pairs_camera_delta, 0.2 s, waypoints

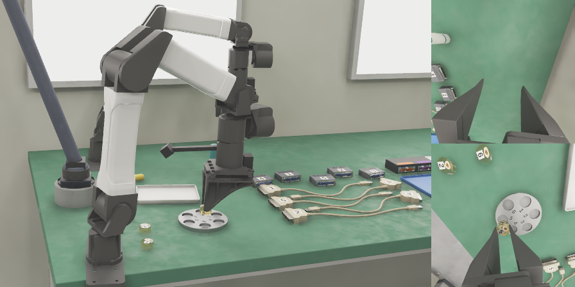R -21 130 1353, -6 96 29, -15 -30 94, 24. L 14 -77 1807, -4 95 30, -17 -30 94, 75. Camera 583, 5 -95 -29

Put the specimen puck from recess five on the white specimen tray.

R: position x=-8 y=-13 z=+16 rotation rx=+0.5 ry=-1.8 rz=-1.2 grip=-10 | L: position x=+0 y=+0 z=+0
